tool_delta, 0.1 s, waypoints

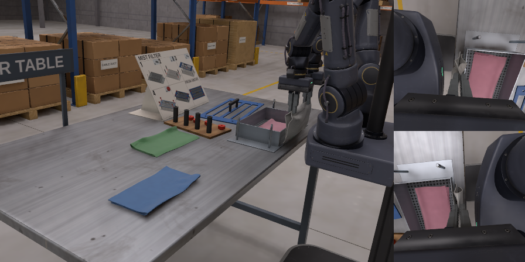R 460 354 1447, 3 100 -2, 84 -3 -54, 4. L 368 354 1303, 3 100 -2, -84 3 54, 4. Base. Camera 491, 2 33 94, 100 -5 0

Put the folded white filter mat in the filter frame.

R500493504498500500496 L500507504502500500499 B500501500
